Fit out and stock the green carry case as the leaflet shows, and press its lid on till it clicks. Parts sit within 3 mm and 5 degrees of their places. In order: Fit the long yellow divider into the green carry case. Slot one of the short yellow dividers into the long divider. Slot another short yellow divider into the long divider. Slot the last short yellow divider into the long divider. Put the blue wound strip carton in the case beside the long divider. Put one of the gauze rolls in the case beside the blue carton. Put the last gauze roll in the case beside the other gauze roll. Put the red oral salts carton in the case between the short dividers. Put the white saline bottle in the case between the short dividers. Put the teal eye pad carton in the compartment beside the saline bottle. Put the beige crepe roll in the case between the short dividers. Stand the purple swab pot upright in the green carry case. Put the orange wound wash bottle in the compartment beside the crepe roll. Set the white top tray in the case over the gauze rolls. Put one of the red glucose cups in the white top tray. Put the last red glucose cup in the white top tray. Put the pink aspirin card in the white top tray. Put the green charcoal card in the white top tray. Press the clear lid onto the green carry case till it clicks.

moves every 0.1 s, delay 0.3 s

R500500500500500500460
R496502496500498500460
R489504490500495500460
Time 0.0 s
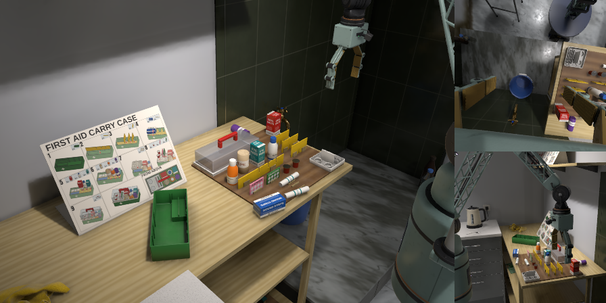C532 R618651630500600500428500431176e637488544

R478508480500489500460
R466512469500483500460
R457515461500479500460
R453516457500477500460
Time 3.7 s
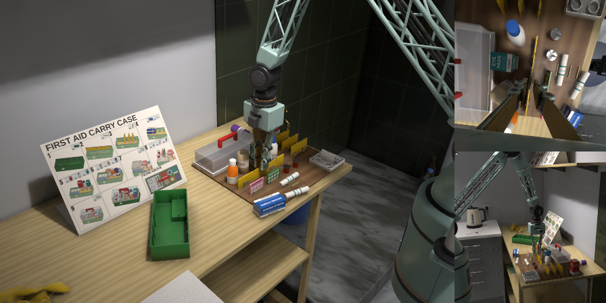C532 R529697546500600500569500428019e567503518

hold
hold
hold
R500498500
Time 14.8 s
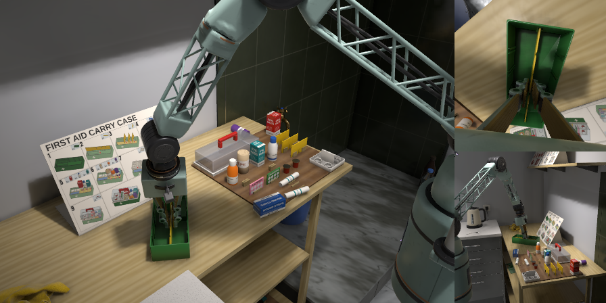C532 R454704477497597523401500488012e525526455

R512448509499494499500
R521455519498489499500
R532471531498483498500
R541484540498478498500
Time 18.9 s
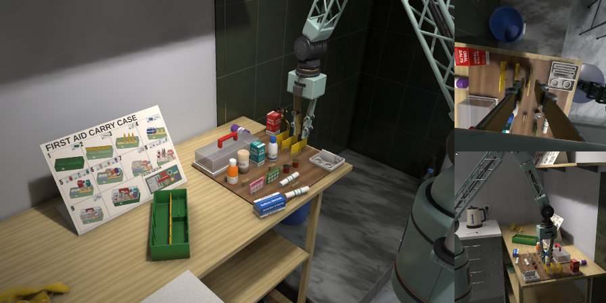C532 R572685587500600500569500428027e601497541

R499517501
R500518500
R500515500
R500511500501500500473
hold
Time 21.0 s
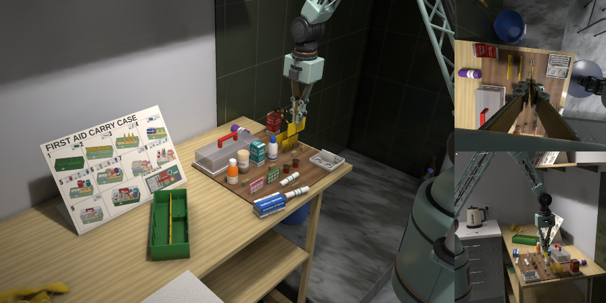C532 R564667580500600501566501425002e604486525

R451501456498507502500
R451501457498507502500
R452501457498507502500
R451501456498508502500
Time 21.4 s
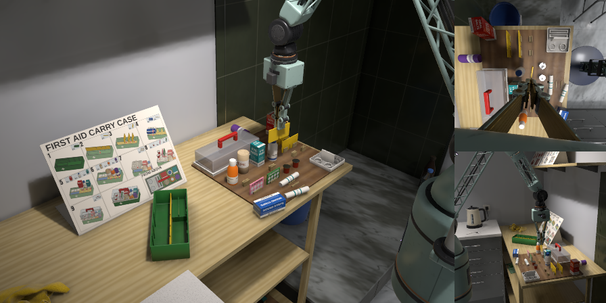C532 R544665562502600502557501418002e593485513

R451501456498508502500
R451501456498507502500
R452501456498507502500
R451501456498507502500
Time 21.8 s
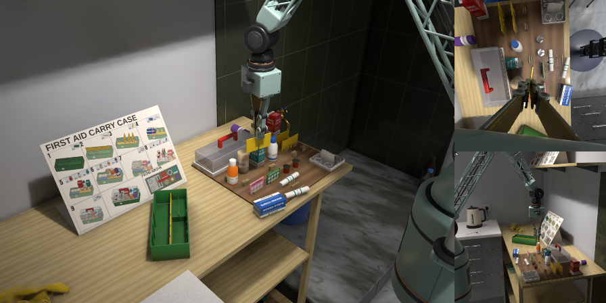C532 R523665544502600502548501412002e581486503

R451501456498507502500
R451502456498508501500
R452501456498508502500
R451502456499507502500
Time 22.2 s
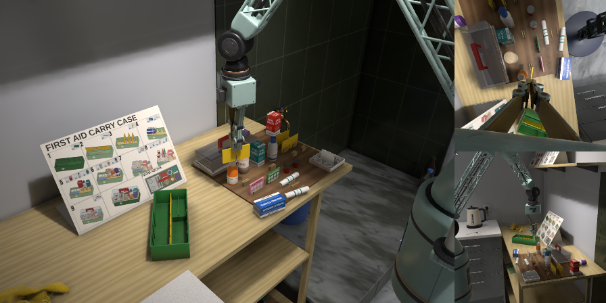C532 R503665525501600502538501408002e570489492

R452501456499507502500
R451502456499507502500
R452502457498507502500
R454506459498507502500
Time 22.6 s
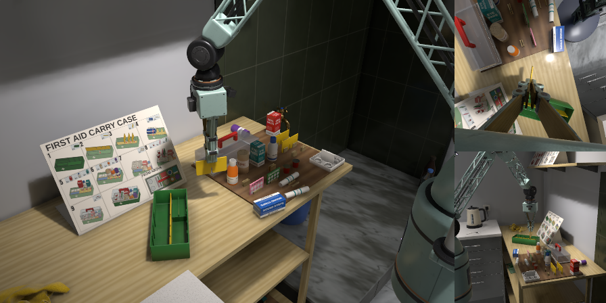C532 R483665506502600501527501404002e559495481

R458513463499507502500
R469522472499505502500
R480527483
R491524492499501503500
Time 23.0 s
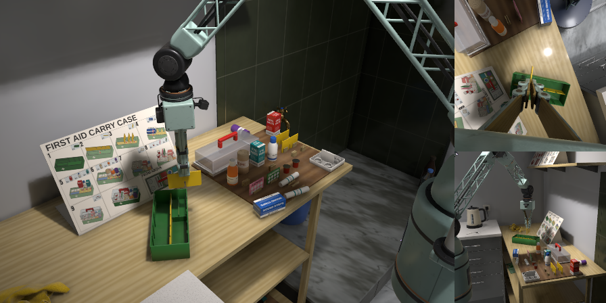C532 R463666488502600501517501401002e548502471

R497516498
R501509500
R501506501
R500504500
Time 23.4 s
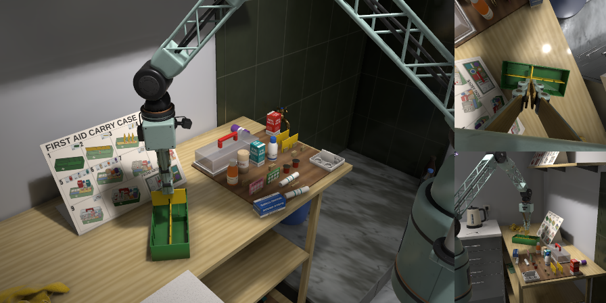C532 R454675479501600501512501401002e539511467

R500502500
hold
hold
hold
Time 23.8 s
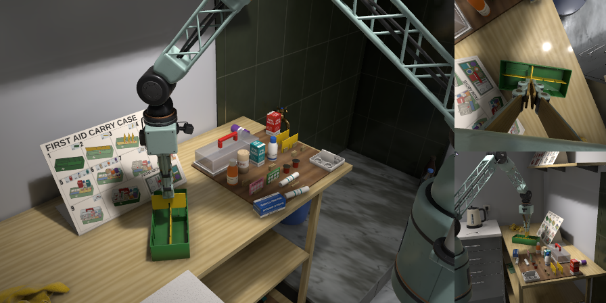C532 R454678479500600500512500401002e538511468

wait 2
R500506500
R500513500
R500519501
R501521500
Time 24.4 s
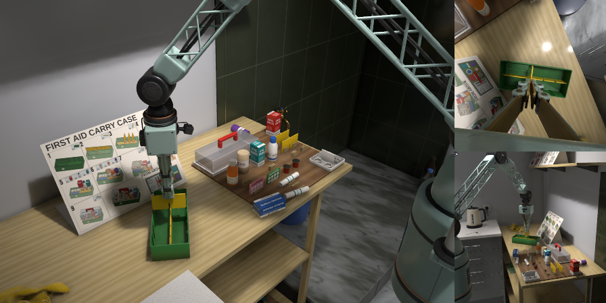C532 R454678479500600500512500401002e538512468

R500525500
R500527500
R500523500
R501514500
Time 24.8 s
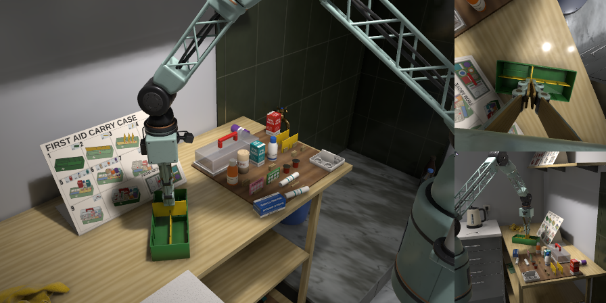C532 R454686479500600500512500401002e535516468

R500507500
hold
hold
R500501500500500500510
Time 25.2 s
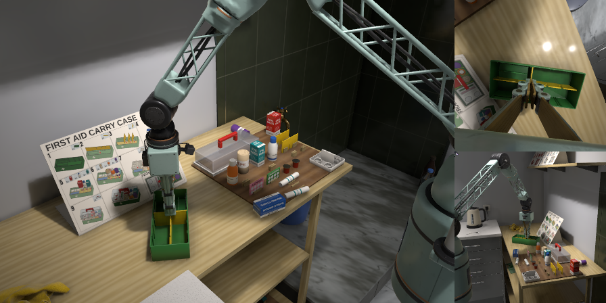C532 R454695479500600500512500401002e530521469

R500501500500500500506
hold
R500500500
R500496500
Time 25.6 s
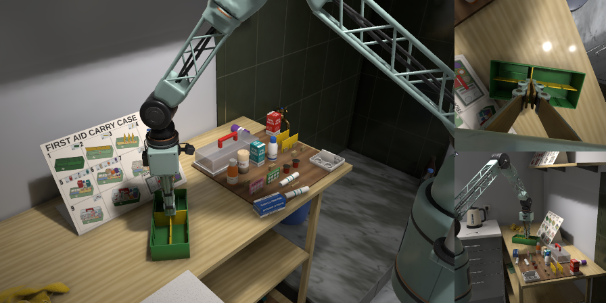C532 R454695479500600500512500401008e530521469

R500487500
R502474502500500500515
R506462506500499500500
R515461517499497499500
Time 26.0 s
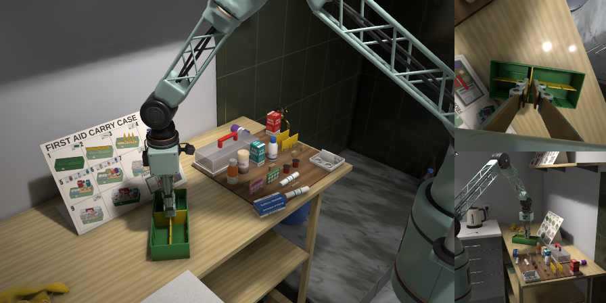C532 R454694479500600500512500401012e530521469

R528469530499495499500
R538483540500494499500
R544493545500493499500
R545498547500493499500
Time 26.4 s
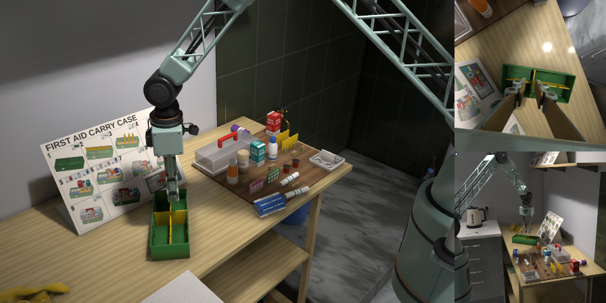C532 R458679484499600500515500401027e539511470

R546501548500493498500
R546500547501493498500
R546500547501493498500
R545500547501492498500
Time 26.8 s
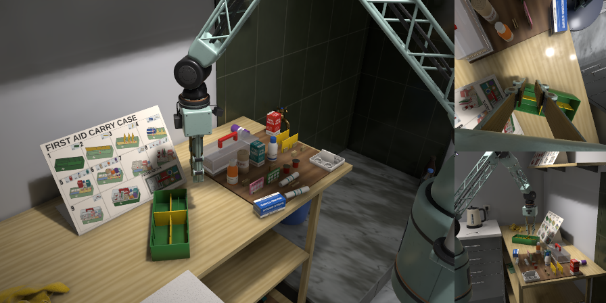C532 R476676504498600499525500403027e550502481

R545500548501492498500
R545501547501493499500
R546501547501493498500
R546500547501493498500
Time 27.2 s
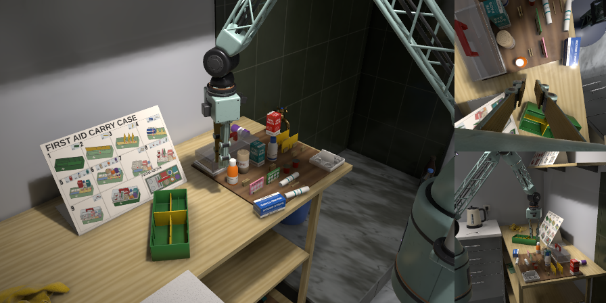C532 R496676524499600499536500407027e560498494

R545500547502493498500
R545500548502493498500
R545500547501493498500
R546501548501492498500
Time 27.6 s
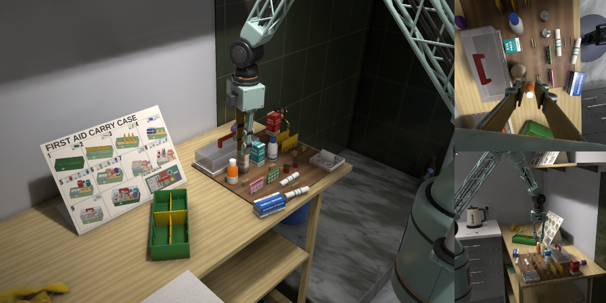C532 R515676544499600498546499411027e571495507

R546501548502492499500
R545501547502493499500
R545500547502493498500
R544501547502493498500
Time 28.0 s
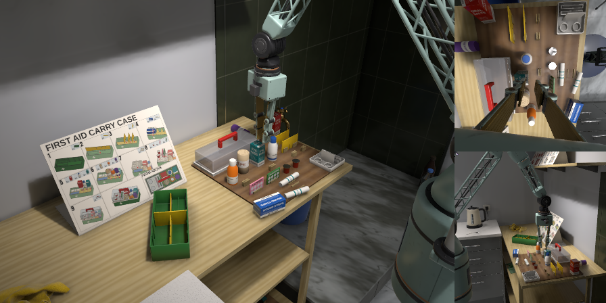C532 R531676562499600498555499416027e582494520

R543504545502493498500
R538509540502494498500
R528516530502496498500
R517519518502497498500
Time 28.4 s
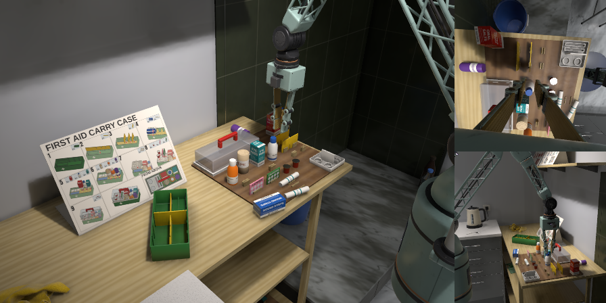C532 R552676585498600499564500424027e593494531

R508517508
R501512502
R499507500
R499504500
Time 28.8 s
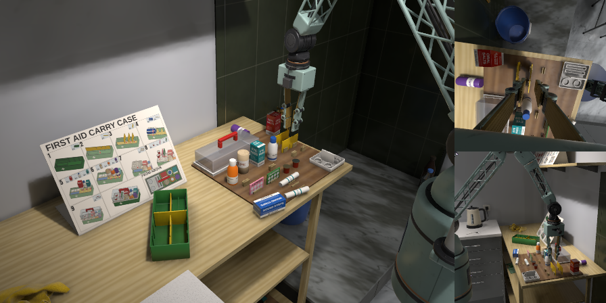C532 R563683596499600499569500428027e599499542

R500502500
hold
R500501500
hold
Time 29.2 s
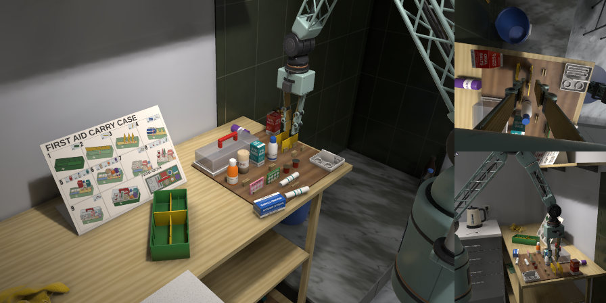C532 R563685596500600500569500428027e597501544

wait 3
R500506500
R501512500
R501517501
R500518501
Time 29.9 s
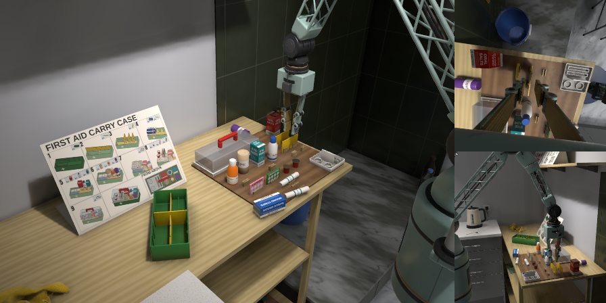C532 R563686596500600500569500428027e597501544

R500515500
R500510499500500500473
R500503500
R500501500
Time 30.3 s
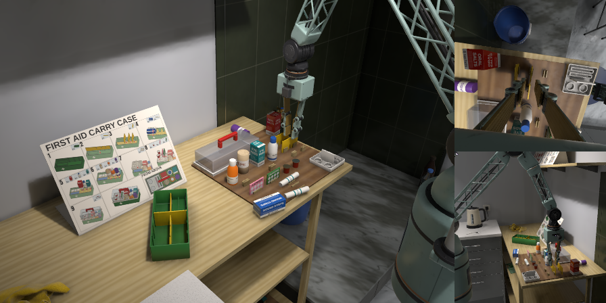C532 R563691596500600500569500428027e595505547

hold
hold
hold
R500499500
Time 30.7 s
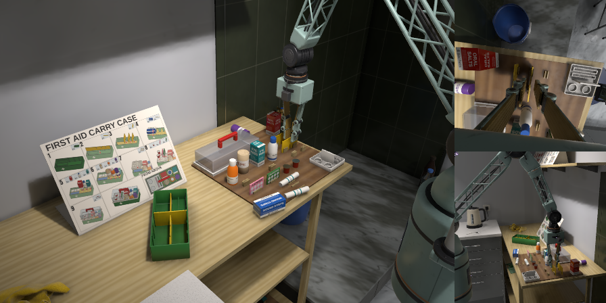C532 R563695596500600500569500428018e594507549

R500492500
R500481500
R500463500
R498450499
